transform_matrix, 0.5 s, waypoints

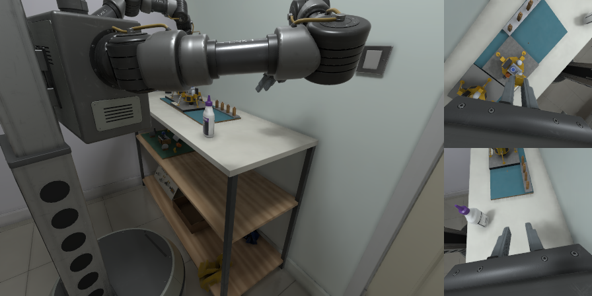R 542 -286 1020, 19 63 -76, 97 -21 6, 31. L 640 249 1056, -4 -24 -97, -96 -25 10, 14. Camera -169 -702 1146, 69 58 -43, 66 -75 4
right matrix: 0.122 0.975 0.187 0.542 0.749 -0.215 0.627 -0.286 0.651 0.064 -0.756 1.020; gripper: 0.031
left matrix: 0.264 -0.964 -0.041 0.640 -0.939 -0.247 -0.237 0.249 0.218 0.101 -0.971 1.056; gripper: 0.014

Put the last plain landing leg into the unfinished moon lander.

right matrix: 0.122 0.975 0.187 0.542 0.749 -0.214 0.627 -0.286 0.651 0.063 -0.756 1.020
left matrix: -0.254 -0.966 -0.048 0.655 -0.953 0.259 -0.155 0.295 0.163 0.006 -0.987 0.939; gripper: 0.009
